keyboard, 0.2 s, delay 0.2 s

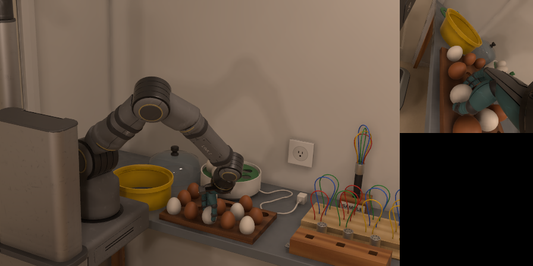R 52 817 1622, 0 100 0, -33 0 94, 44, tips 13 11 105, 18 68 106, 3 67 105. Base. Camera 1701, 1 33 94, 100 -3 0

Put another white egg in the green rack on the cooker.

> x21 thumb 0 -1 0 index 0 -2 0 middle 0 -1 0
